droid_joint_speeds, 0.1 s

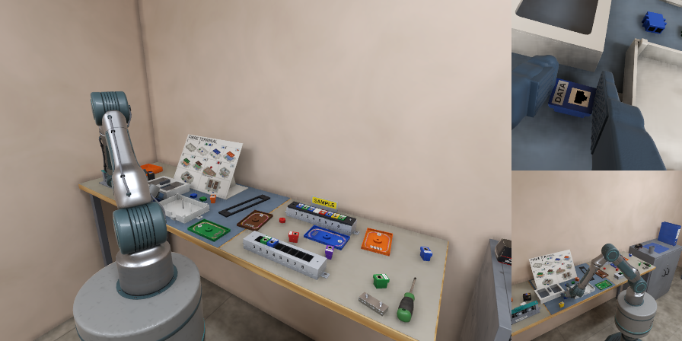R joints -53 36 113 -82 47 -40, 516 338 39, 73 -24 -64, -31 -95 -1, 36. Torso joints 119. Base. Camera -509 -547 597, 89 33 -32, 35 -94 0

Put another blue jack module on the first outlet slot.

[-0.01, -0.25, 0.00, 0.23, 0.04, -0.33, 0.70, 0.000, 0.000, 0.000, 0.00]
